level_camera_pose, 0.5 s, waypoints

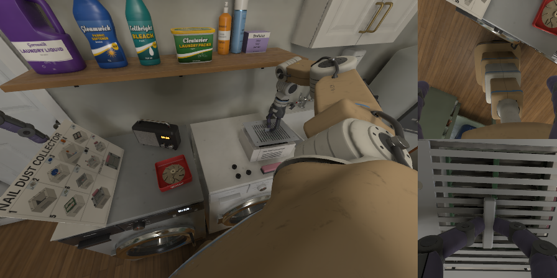R 334 487 585, 0 100 1, 19 1 -98, 5, tips 0 -10 145, 0 12 146. L -341 160 119, 0 100 0, 71 0 71, 126, tips 0 75 146, 0 -74 147. Base. Head -45 44. Camera 645, 0 70 72, 100 0 0
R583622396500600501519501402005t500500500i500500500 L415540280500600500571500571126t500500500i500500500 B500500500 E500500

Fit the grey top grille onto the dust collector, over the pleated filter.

R583624396500600499519499402000t500528482i500459471
